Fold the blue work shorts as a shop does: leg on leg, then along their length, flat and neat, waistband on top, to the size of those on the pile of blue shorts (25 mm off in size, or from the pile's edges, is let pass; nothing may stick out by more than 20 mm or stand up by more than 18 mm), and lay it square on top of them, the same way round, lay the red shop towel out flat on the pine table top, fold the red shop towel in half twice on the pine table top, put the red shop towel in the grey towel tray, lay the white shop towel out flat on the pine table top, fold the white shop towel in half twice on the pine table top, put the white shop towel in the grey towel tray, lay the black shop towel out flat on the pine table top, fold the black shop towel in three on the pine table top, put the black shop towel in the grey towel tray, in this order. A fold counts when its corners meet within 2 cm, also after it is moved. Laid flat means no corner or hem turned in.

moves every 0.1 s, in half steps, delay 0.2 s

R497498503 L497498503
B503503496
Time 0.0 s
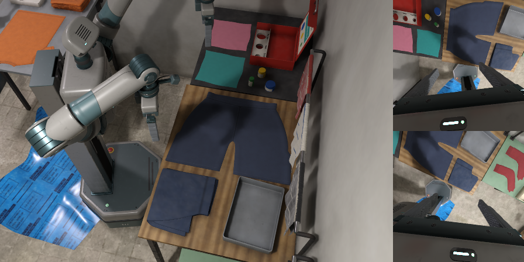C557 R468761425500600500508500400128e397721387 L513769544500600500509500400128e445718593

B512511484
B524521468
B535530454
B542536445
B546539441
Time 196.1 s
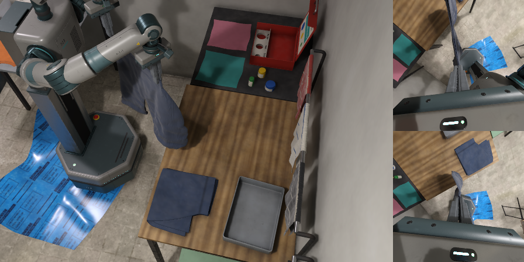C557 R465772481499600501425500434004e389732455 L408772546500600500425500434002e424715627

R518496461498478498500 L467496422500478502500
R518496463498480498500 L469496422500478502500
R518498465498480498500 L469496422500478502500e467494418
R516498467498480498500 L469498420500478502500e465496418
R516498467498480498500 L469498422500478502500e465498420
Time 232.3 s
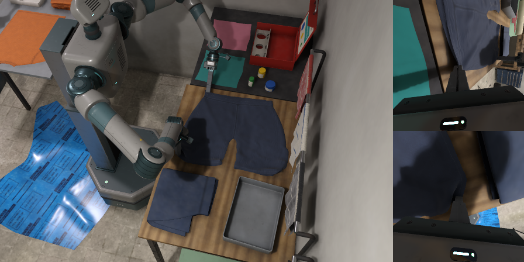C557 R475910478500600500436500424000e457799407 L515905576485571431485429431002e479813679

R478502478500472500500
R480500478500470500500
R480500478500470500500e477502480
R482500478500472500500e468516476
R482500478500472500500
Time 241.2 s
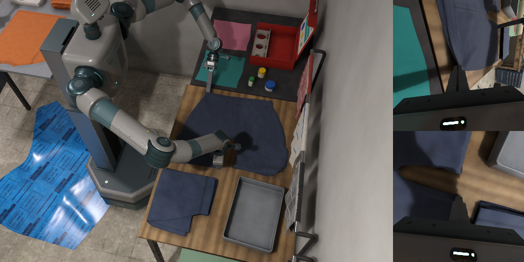C557 R527910457500600500488500401000e466797417 L515905576485571431485429431002e479813679

R497500490
hold
hold
hold
R500484496
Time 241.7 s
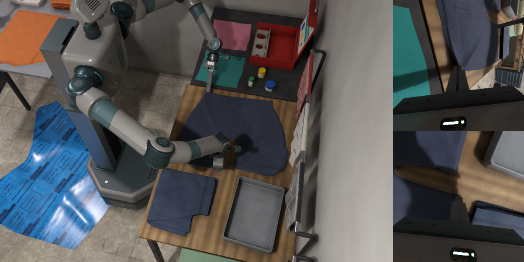C557 R527910455500600500488500401000e466796416 L515905576485571431485429431002e479813679

R504468494
R513450494499500494500
R525440497498500487500
R546440502497500481500
R564444508497500477500
R577452511497500477500e517482521
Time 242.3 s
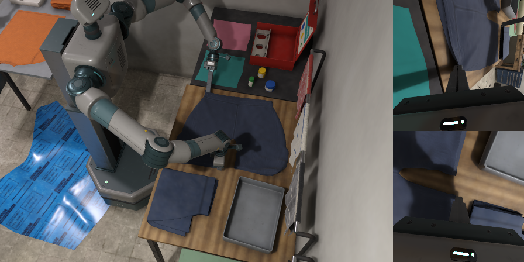C557 R530902454504600500488500401000e465791415 L515905575485571431485429431002e479813679

R581458511497500479500e524484531
R569464508498500483500
R552474506498500487500
R530482503
hold
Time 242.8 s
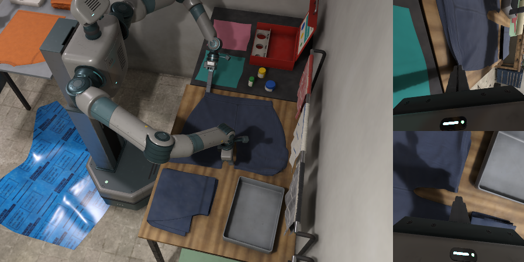C557 R545894456518598498488500401000e468788419 L515905576485571431485429431002e479813679

hold
hold
hold
R498506501500502504500
R501516502502502508500
R505528506503502514500
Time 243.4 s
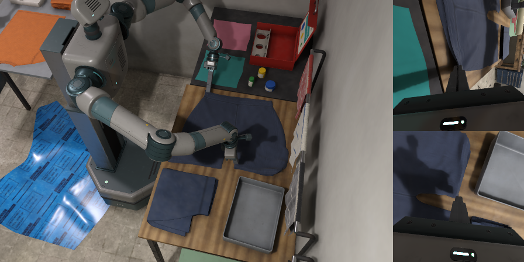C557 R548892457520598497487500401000e469788419 L515905576485571431485429431002e479813679

R508536507503502519500
R509542509503504523500
R507540510503504523500
R504536509503504519500
R504526507503502514500
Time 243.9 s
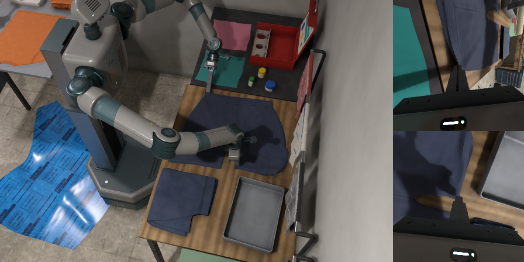C557 R550900458506600499485500401000e474796428 L515905576485571431485429431002e479813679

hold
hold
hold
hold
R497504499
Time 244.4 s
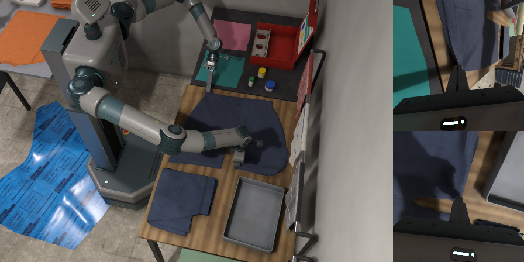C557 R551903459500600500484500401000e477801433 L515905576485571431485429431002e479813679

R496510497
R496516497
R496522497
R496524497e505518515
R496524497
R498520496
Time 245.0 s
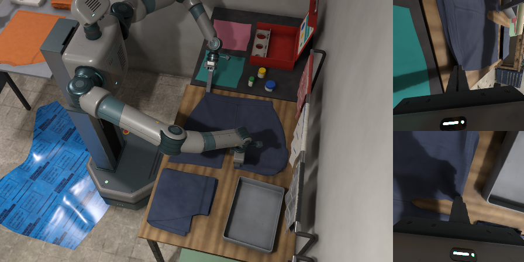C557 R551907459500600500484500401000e477803434 L515905576485571431485429431002e479813679

R497516499
hold
R497502499
hold
hold
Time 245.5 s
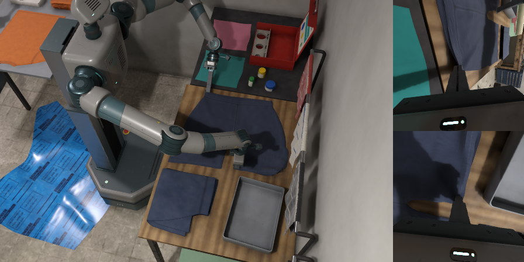C557 R551910459500600500484500401000e477805435 L515905576485571431485429431002e479813679

R497500495
R496500491
R495500485
R495500480
R494500478
R496500478
R495500480
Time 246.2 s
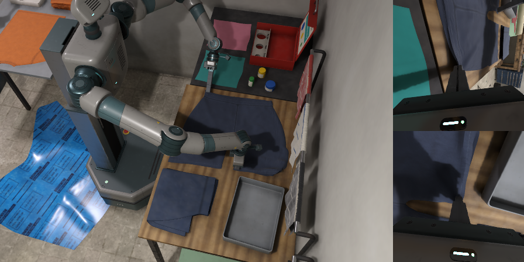C557 R551910457500600500484500401000e477805434 L515905576485571431485429431002e479813679

R496500482
hold
hold
hold
hold
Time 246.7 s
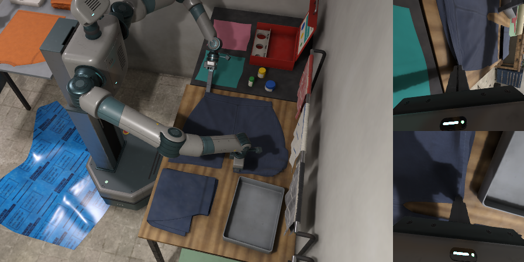C557 R550910454500600500484500401000e476805432 L515905576485571431485429431002e479813679

R497486495
R499472494
R504456496500500496500
R508448498499496489500
R514450502498494483500e492460479
R520454504497492477500
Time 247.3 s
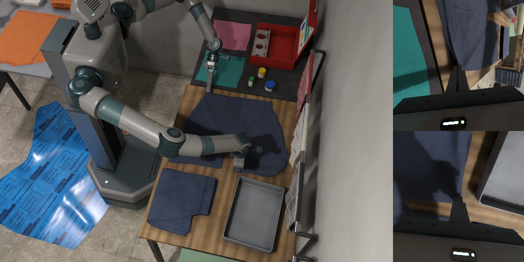C557 R551905454502600500485500401000e475801430 L515905575485571431485429431002e479813679

R526458507497490475500
R532456511498490474500
R540454514497488472500
R542454513498490474500
R537458513497490477500
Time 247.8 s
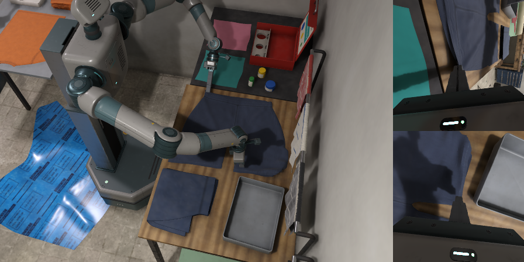C557 R557896455519598499491500400000e473793425 L515905576485571431485429431002e479813679

R529466510498494483500
R517480507499496489500
hold
hold
R499496498
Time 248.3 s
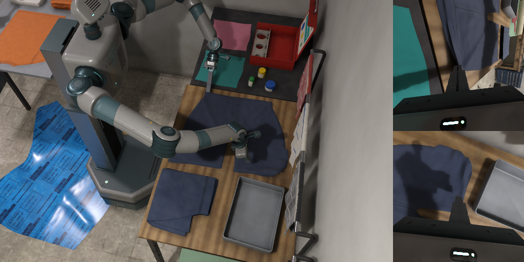C557 R563890457530595499496500400000e472790424 L515905576485571431485429431002e479813679

hold
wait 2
L494498501 B502500500
L489498501 B504500500
L484498503 B506500500
L479498503 B508500500
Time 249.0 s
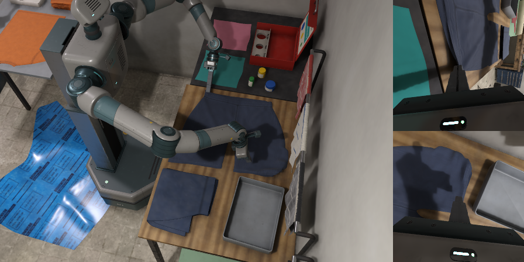C557 R564889457531595499496500400000e473790424 L515905576485571431485429431002e479813680

L475498503 B510500500
L470498503 B512500499
L467500505 B513500499
L463498507 B514500500
L460498509 B515500500
